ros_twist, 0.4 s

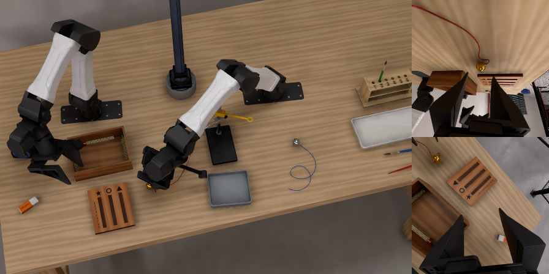R 337 -344 125, 46 27 -85, 84 -45 31, 75. L 358 -106 57, -14 -55 -83, 96 -28 2, 50. Camera 1253 -71 1922, -48 6 -88, 12 99 0

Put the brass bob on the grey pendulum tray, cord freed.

right_twist: {linear: {x: 0.000, y: 0.000, z: 0.000}, angular: {x: 0.00, y: 0.00, z: 0.00}}
right_gripper: {position: 0.075}
left_twist: {linear: {x: -0.014, y: -0.036, z: -0.081}, angular: {x: 0.00, y: 0.01, z: 0.00}}
left_gripper: {position: 0.043}
